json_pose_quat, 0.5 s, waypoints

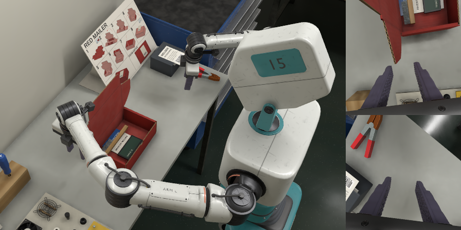R 460 -350 97, 12 -14 -98, -46 87 -18, 52. L 625 193 154, 9 -11 -99, -100 2 -9, 45. Base. Camera -9 868 1477, 25 -58 -78, -89 -46 6
{"right": {"position": [0.460, -0.350, 0.097], "rotation": [0.041, -0.242, 0.966, -0.082], "gripper": 0.052}, "left": {"position": [0.625, 0.193, 0.154], "rotation": [0.006, 0.697, -0.714, 0.069], "gripper": 0.045}, "base": [0.000, 0.000, 0.000]}

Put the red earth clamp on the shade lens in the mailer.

{"right": {"position": [0.421, -0.486, 0.078], "rotation": [-0.001, -0.035, 0.998, -0.060]}}
